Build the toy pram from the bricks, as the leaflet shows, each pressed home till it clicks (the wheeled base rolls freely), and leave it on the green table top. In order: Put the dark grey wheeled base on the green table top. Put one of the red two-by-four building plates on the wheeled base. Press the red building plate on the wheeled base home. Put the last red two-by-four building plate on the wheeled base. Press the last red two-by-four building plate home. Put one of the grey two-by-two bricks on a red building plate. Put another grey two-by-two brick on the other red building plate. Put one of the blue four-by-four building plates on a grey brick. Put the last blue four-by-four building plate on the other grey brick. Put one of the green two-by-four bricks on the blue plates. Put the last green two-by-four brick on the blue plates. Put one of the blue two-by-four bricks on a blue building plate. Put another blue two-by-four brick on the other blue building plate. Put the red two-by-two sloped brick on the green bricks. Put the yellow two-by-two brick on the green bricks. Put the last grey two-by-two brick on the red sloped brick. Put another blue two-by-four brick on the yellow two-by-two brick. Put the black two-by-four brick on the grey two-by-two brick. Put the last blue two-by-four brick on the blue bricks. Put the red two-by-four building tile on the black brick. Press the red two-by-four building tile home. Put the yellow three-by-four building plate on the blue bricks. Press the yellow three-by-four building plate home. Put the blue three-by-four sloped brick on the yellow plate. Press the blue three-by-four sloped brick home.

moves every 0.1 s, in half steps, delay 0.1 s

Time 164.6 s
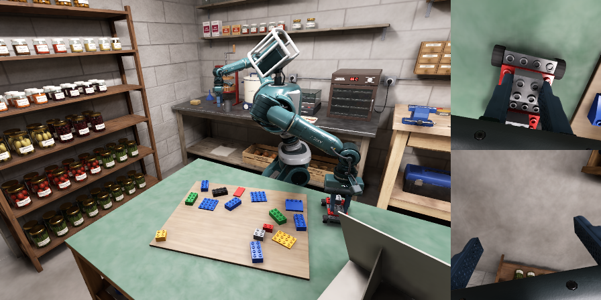C524 R486597662500600500488500401110e554531691 L593638418501600499404502529030e530552449

hold
hold
L500512500
L500502500500500500511
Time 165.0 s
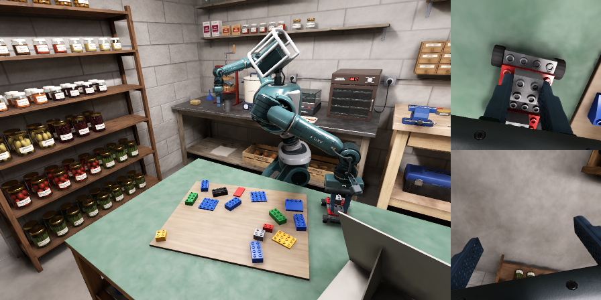C524 R486598662500600500488500401110e554531691 L593638418501600499404502529030e530552448

L500500500
hold
hold
L500496500
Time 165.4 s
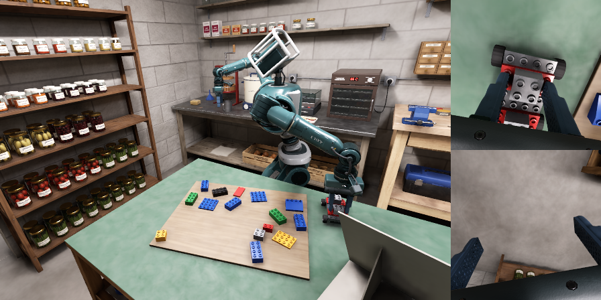C524 R486597661500600500488500401110e554531691 L593638418501600499404502529041e530552449

L500482500
L497466500
L487458507500498500500
L469462516500496500532
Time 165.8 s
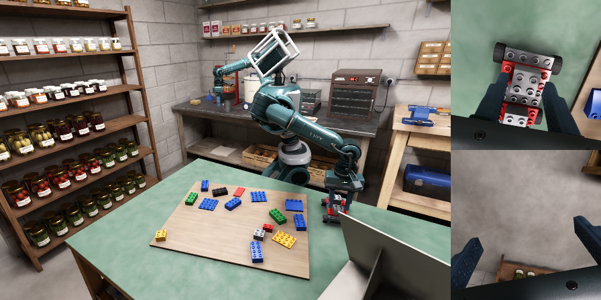C524 R486597661500600500488500401110e554531691 L592633418502600499404502529041e529551449

L438476533502492501500
L412492548502488501500
L392498560500484500500
L384502567501484498500e414468583
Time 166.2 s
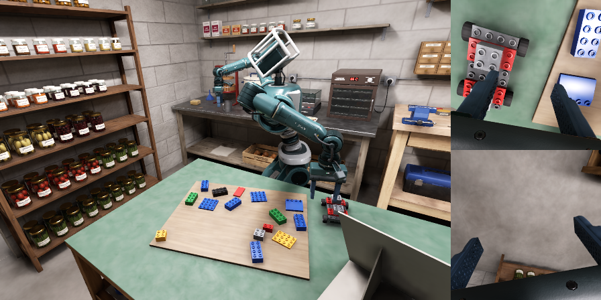C524 R486597661500600500488500401110e554531691 L578629426501600499403501522068e520543457

L380510568503484500500e417478590
L378518567502484501500e425486591
L378524567502482501500
L381528567502482501500
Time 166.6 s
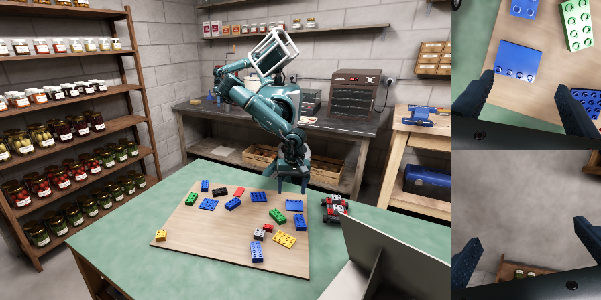C524 R486597661500600500488500401110e554531691 L553632440501600499401501511073e503538476

L389528563502484501500
L401524555502488501500
L429518538502492501500
L456510524502494501500
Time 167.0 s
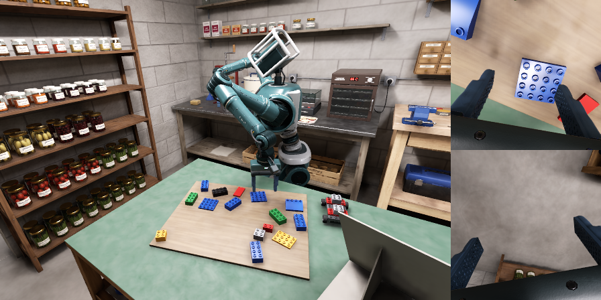C524 R486597661500600500488500401110e554531691 L531637452501600500400501500073e491538496

L479504511
hold
hold
hold
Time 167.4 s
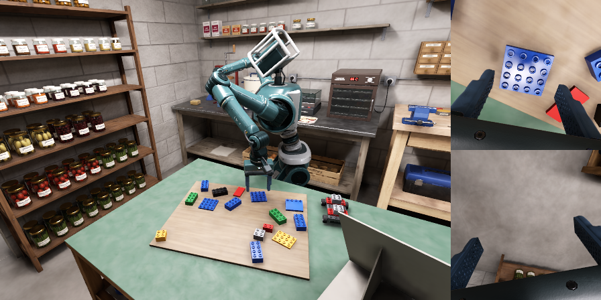C524 R486597661500600500488500401110e554531691 L527638454501600500400501498073e490539502

L502508497
L502518497
L502530497
L500538497
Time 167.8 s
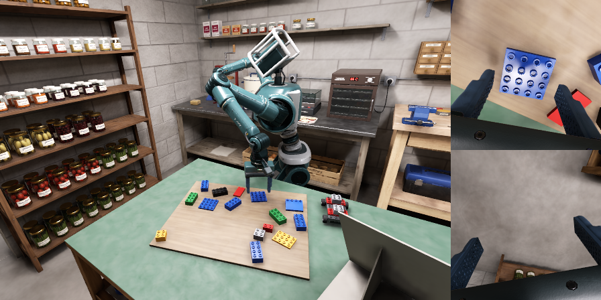C524 R486597661500600500488500401110e554531691 L527641454501600500400501498073e490539500

L498532499
L500522500499500502479
hold
hold
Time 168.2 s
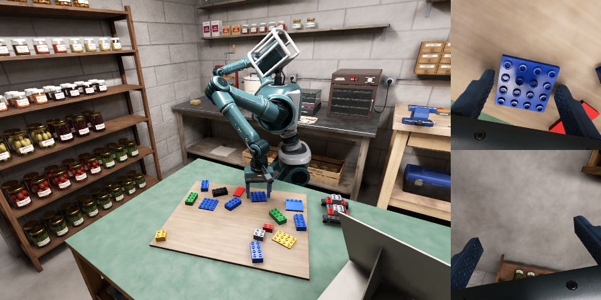C524 R486597661500600500488500401110e554531691 L527647453500600500400500498068e489542496

L500500500
L500498500500500500490
L500486500500500500490
L500470500
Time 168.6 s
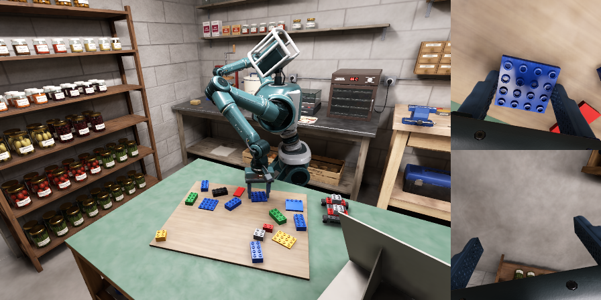C524 R486597661500600500488500401110e554531691 L528646453500600500400500498063e489542495

L508454499
L519450495501502498500
L544460489501506498500
L568474482500510500500
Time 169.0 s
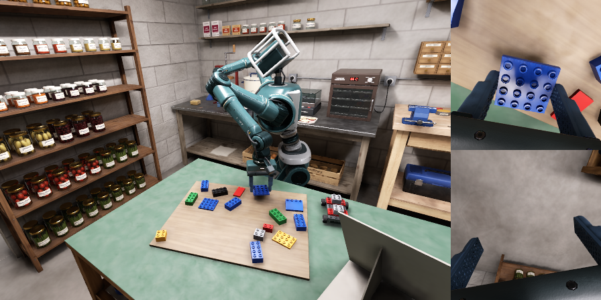C524 R486597661500600500488500401110e554531691 L530637453501600500400501499063e490539499

L594480475500512500500
L612480468500514500500
L618480466498514499500e559492409
L620480467498516499500
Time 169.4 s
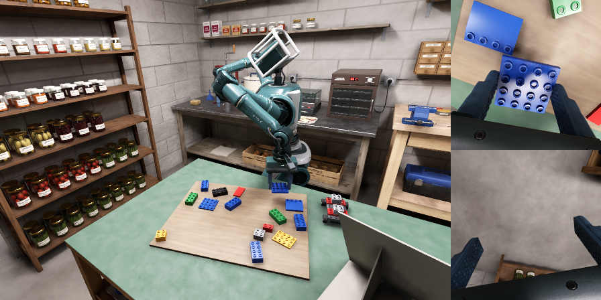C524 R486597661500600500488500401110e554531691 L550632447500600500400500508063e497536486

L619484469498516499500
L620490467498516499500
L618496466498514499500
L614498468500514497500
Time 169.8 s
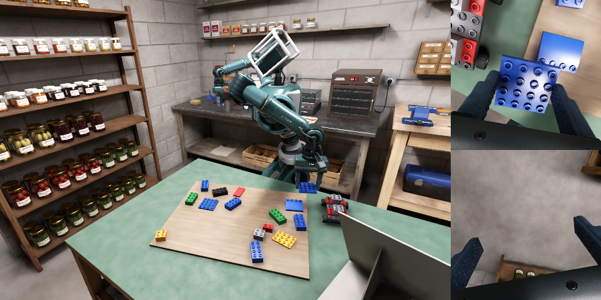C524 R486597661500600500488500401110e554531691 L575629441501600500402501520063e512537467

L603500472500514497500
L584504477498512499500
L555510485498508499500
L532512492
